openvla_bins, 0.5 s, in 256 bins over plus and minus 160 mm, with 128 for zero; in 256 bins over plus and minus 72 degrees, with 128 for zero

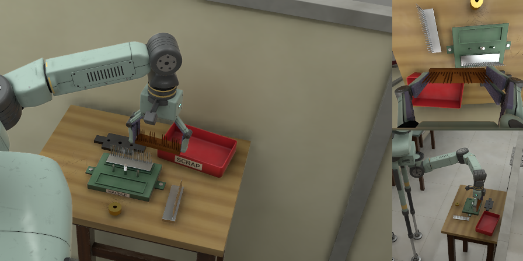R -87 27 1460, -8 77 64, -95 -25 18, 110. Base. Camera 1065, 7 -76 -65

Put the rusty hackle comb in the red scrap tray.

194 114 182 128 134 133 210 128 128 128
